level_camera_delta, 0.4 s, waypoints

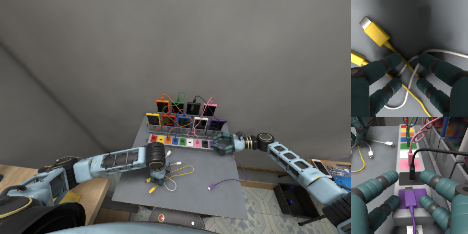R 216 564 314, -93 33 15, 16 0 99, 25, tips 19 -21 131, 19 21 131, -19 21 131, -19 -21 131. L -68 604 170, 0 100 0, 32 0 95, 20, tips 19 18 131, 19 -18 131, -19 -17 131, -19 18 131. Base. Camera 624, 0 75 67, 100 0 0

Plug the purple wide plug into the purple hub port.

R499502501500496500501t500500500i500500500m500500500r500500500 L500500500500500500499t500500500m500500501r500500500 B500500500
